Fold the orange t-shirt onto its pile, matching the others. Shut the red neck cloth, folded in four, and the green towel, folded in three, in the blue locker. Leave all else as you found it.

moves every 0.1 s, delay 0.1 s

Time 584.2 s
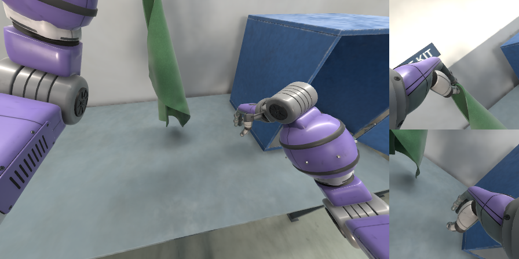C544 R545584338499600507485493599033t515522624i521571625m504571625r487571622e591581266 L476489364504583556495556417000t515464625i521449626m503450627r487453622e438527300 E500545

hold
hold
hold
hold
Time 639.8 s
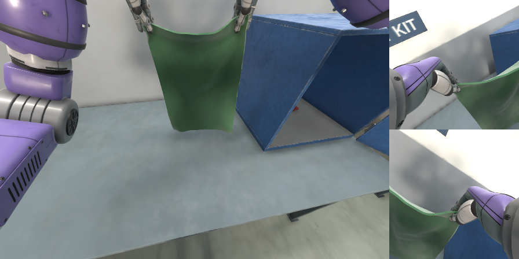C544 R530510362490594534495466594000t515542624i522552626m504549625r487547622e591514289 L471510362522592532496534406000t518461625i521447626m504455624r487453622e429538297 E500545

hold
hold
hold
hold
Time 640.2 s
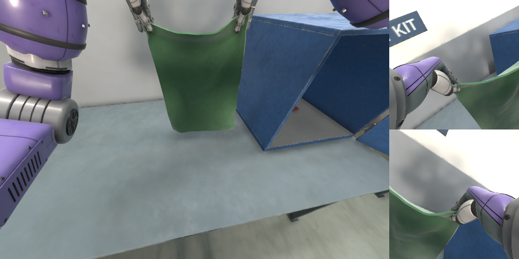C544 R530511362490594534495466594000t515542624i522552626m504549625r487547622e591514289 L471510362522592532496534406000t518461625i521447626m504455624r487453622e429538297 E500545

hold
hold
hold
hold
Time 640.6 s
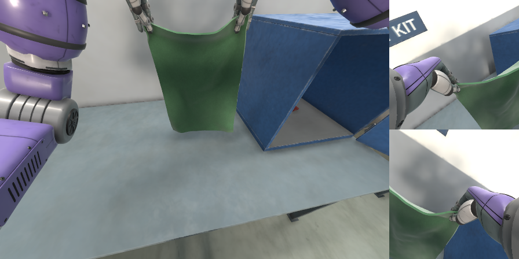C544 R530511362490594534495466594000t515542624i522552626m504549625r487547622e591514289 L471510362522592532496534406000t518461625i521447626m504455624r487453622e429538297 E500545

hold
hold
hold
hold
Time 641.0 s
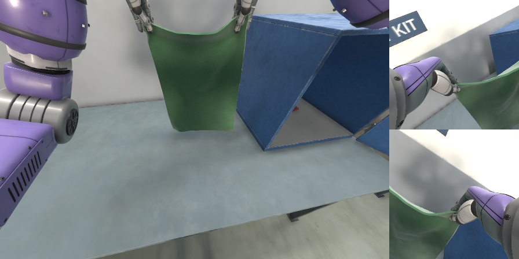C544 R530510362490594534495466594000t515542624i522552626m504549625r487547622e591514289 L471510362522592532496534406000t518461625i521447626m504455624r487453622e429538297 E500545

hold
hold
hold
hold
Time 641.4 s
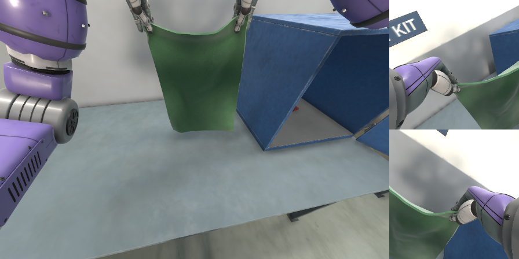C544 R530510362490594534495466594000t515542624i522552626m504549625r487547622e591514289 L471510362522592532496534406000t518461625i521447626m504455624r487453622e429538297 E500545

hold
hold
B496499501
B488498502
